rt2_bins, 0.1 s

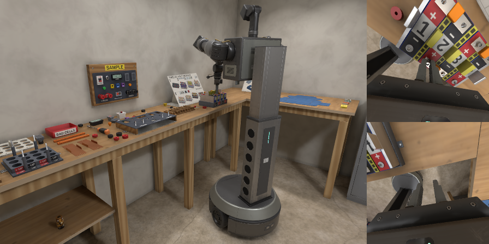R 501 -290 1033, 0 0 -100, 38 -92 0, 27. L 472 -32 977, 0 0 -100, 76 -65 0, 9. Base. Camera -1140 1154 1321, 84 -44 -30, -46 -89 0

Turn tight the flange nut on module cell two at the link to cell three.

0 128 128 128 128 128 128 193 128 128 128 128 128 85 255 128 128 128
